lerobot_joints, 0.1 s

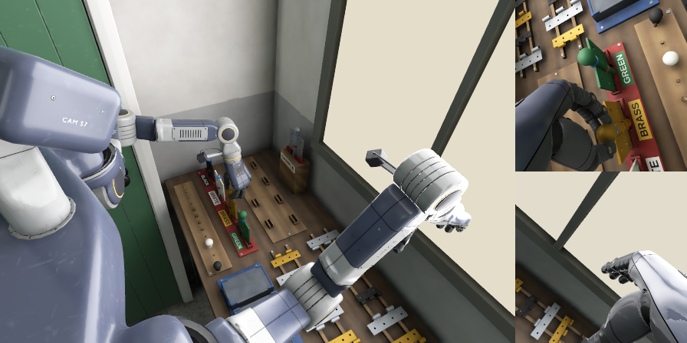R joints -10 68 15 87 -15 -115 -11, 581 -198 1259, 0 0 -100, 100 0 0, 96, tips 15 -12 123, 21 106 124, 4 106 125, -13 107 122, -28 104 102. L joints 64 79 -98 81 92 -74 -66, 456 351 987, -6 40 -91, -14 90 41, 18, tips 15 -29 124, 24 -63 125, 6 -62 125, -9 -41 58, -21 -40 53. Torso joints 709. Base. Camera 111 -338 1749, 42 63 -66, 83 -55 0
{"right_j1.pos": -10.0, "right_j2.pos": 67.6, "right_j3.pos": 14.6, "right_j4.pos": 86.9, "right_j5.pos": -14.7, "right_j6.pos": -114.9, "right_j7.pos": -11.2, "right_grip.pos": 100, "right_thumb_x.pos": 15.0, "right_thumb_y.pos": -12.1, "right_thumb_z.pos": 123.1, "right_index_x.pos": 21.1, "right_index_y.pos": 105.7, "right_index_z.pos": 124.2, "right_middle_x.pos": 4.0, "right_middle_y.pos": 106.3, "right_middle_z.pos": 125.3, "right_ring_x.pos": -12.5, "right_ring_y.pos": 106.7, "right_ring_z.pos": 121.6, "right_little_x.pos": -28.1, "right_little_y.pos": 104.4, "right_little_z.pos": 102.2, "left_j1.pos": 64.1, "left_j2.pos": 78.5, "left_j3.pos": -98.4, "left_j4.pos": 80.9, "left_j5.pos": 91.9, "left_j6.pos": -74.4, "left_j7.pos": -65.6, "left_grip.pos": 18, "left_thumb_x.pos": 15.0, "left_thumb_y.pos": -29.4, "left_thumb_z.pos": 124.0, "left_index_x.pos": 23.7, "left_index_y.pos": -62.7, "left_index_z.pos": 125.1, "left_middle_x.pos": 5.7, "left_middle_y.pos": -61.6, "left_middle_z.pos": 125.0, "left_ring_x.pos": -9.5, "left_ring_y.pos": -40.6, "left_ring_z.pos": 58.0, "left_little_x.pos": -21.1, "left_little_y.pos": -39.8, "left_little_z.pos": 52.9, "t1.pos": 708.9, "forward.pos": 0.0, "left.pos": 0.0, "turn_left.pos": 0.0}

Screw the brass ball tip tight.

{"right_j1.pos": -10.0, "right_j2.pos": 67.6, "right_j3.pos": 14.6, "right_j4.pos": 86.8, "right_j5.pos": -14.7, "right_j6.pos": -114.9, "right_j7.pos": -11.2, "right_grip.pos": 100, "right_thumb_x.pos": 14.9, "right_thumb_y.pos": -12.0, "right_thumb_z.pos": 123.1, "right_index_x.pos": 21.1, "right_index_y.pos": 105.6, "right_index_z.pos": 124.2, "right_middle_x.pos": 3.9, "right_middle_y.pos": 106.3, "right_middle_z.pos": 125.3, "right_ring_x.pos": -12.6, "right_ring_y.pos": 106.7, "right_ring_z.pos": 121.6, "right_little_x.pos": -28.2, "right_little_y.pos": 104.3, "right_little_z.pos": 102.2, "left_j1.pos": 63.9, "left_j2.pos": 78.5, "left_j3.pos": -98.3, "left_j4.pos": 80.7, "left_j5.pos": 92.2, "left_j6.pos": -75.2, "left_j7.pos": -68.6, "left_grip.pos": 2, "left_thumb_x.pos": 18.0, "left_thumb_y.pos": -60.4, "left_thumb_z.pos": 111.1, "left_index_x.pos": 21.6, "left_index_y.pos": -47.6, "left_index_z.pos": 119.1, "left_middle_x.pos": 5.7, "left_middle_y.pos": -47.6, "left_middle_z.pos": 118.0, "left_ring_x.pos": -10.5, "left_ring_y.pos": -41.6, "left_ring_z.pos": 56.0, "left_little_x.pos": -21.1, "left_little_y.pos": -40.6, "left_little_z.pos": 51.6, "t1.pos": 708.8, "forward.pos": 0.1, "left.pos": 0.0, "turn_left.pos": 0.0}
